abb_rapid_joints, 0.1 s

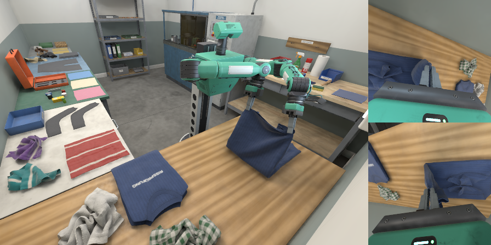R joints 116 36 -100 110 -84 100 -116, 549 -186 1097, 16 -28 -95, -9 95 -29, 4. L joints 103 -8 -95 43 98 -64 61, 788 -174 1096, 39 -33 -86, 8 -92 39, 5. Torso joints 601. Base. Camera 1058 -911 1555, -70 42 -58, 50 86 3
T_ROB_R: MoveAbsJ [115.5,36.1,-100.2,109.7,-83.7,100.3,-116.0], vmax, fine, tool0;
T_ROB_R: g_MoveTo 4.1;
T_ROB_L: MoveAbsJ [102.6,-8.3,-95.2,42.6,97.5,-63.9,61.4], vmax, fine, tool0;
T_ROB_L: g_MoveTo 5.1;
Set_torso [600.8];
Set_base [0.0,0.0,0.0];

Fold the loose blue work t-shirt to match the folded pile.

T_ROB_R: MoveAbsJ [114.9,30.4,-100.4,108.3,-84.0,101.3,-112.2], vmax, fine, tool0;
T_ROB_R: g_MoveTo 0.0;
T_ROB_L: MoveAbsJ [101.5,-1.7,-93.4,49.6,97.7,-63.0,61.2], vmax, fine, tool0;
T_ROB_L: g_MoveTo 0.0;
Set_base [-0.1,0.2,0.0];
